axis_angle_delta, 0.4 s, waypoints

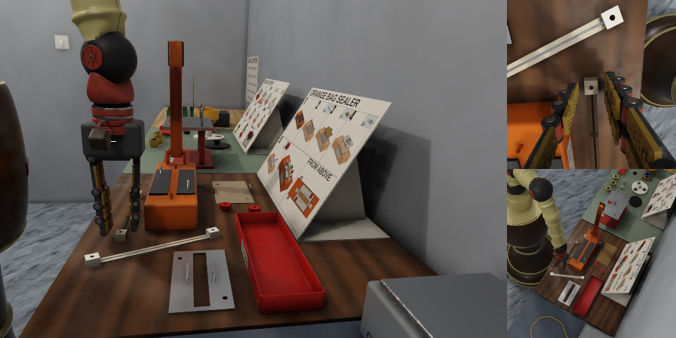R 342 -297 38, 0 1 -100, -93 37 0, 33. Base. Camera 242 -908 312, 50 82 -28, 86 -51 5

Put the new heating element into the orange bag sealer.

position: -2.3 -2.8 2.9; rotation: 0.00 0.02 -1.00 28.5
base: 0.0 0.0 0.0
